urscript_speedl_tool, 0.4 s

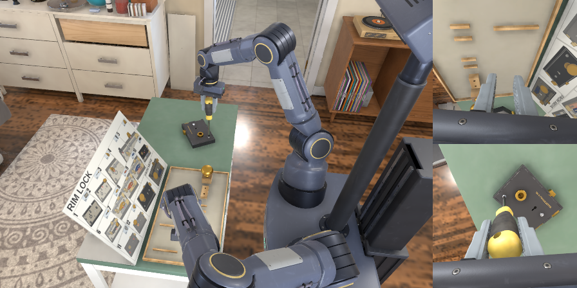R -10 765 1003, 0 100 0, -95 0 32, 33. L -92 833 577, -9 86 51, -97 -19 14, 22. Base. Camera 948, 2 69 72, 100 -3 0

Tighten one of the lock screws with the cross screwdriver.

speedl(in_tool([-0.002, 0.001, 0.000, 0.01, 0.00, 2.13]), a=5) # right
rq_move(255) # right
speedl(in_tool([0.000, 0.000, 0.000, 0.00, 0.00, 0.00]), a=5) # left
rq_move(204) # left
set_base([0.000, 0.000, 0.000])
